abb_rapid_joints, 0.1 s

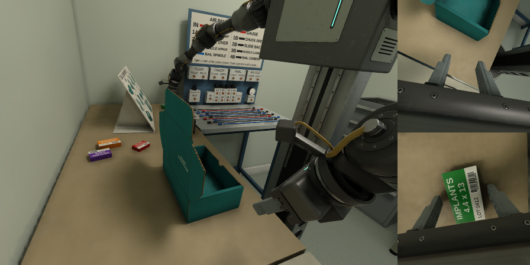R joints 34 76 -91 54 -21 20 87, 309 -769 22, 24 -2 -97, -8 -100 0, 80. L joints 78 58 -111 106 -37 11 58, 439 268 156, -1 -57 -82, -97 -19 14, 45. Torso joints 931. Base. Camera 690 432 394, -43 -80 -41, -90 43 10
T_ROB_R: MoveAbsJ [33.5,76.1,-90.6,53.6,-20.6,20.2,87.0], vmax, fine, tool0;
T_ROB_R: g_MoveTo 80.2;
T_ROB_L: MoveAbsJ [78.2,58.3,-110.9,106.5,-37.3,10.9,58.4], vmax, fine, tool0;
T_ROB_L: g_MoveTo 44.9;
Set_torso [931.1];
Set_base [0.0,0.0,0.0];

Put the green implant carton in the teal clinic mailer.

T_ROB_R: MoveAbsJ [32.7,75.1,-90.5,52.2,-19.9,20.6,87.2], vmax, fine, tool0;
T_ROB_R: g_MoveTo 46.2;
T_ROB_L: MoveAbsJ [78.2,58.3,-110.9,106.5,-37.2,10.9,58.3], vmax, fine, tool0;
Set_base [-0.1,0.0,0.0];
